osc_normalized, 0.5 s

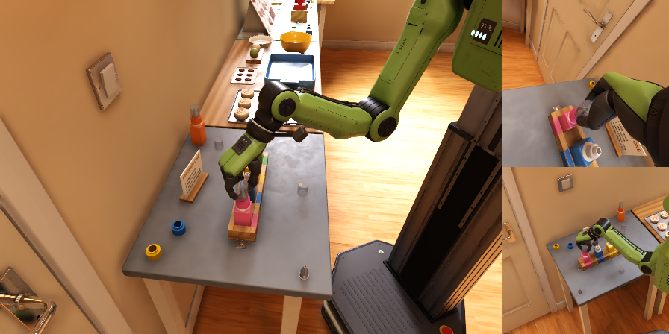R 581 -100 134, 0 0 -100, 98 18 0, 13, tips 15 27 124, 15 64 125, 7 45 62, -10 43 55. Base. Camera 738 396 657, -26 -71 -65, -93 36 -2

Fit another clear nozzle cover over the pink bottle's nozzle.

[-0.001, 0.001, -0.046, 0.001, -0.002, -0.007, 0.99, 0.000, 0.000, 0.000, 0.000, 0.000, 0.000, 0.000, 0.000, 0.000, 0.000, 0.000, 0.000, 0.000, 0.000, 0.000]
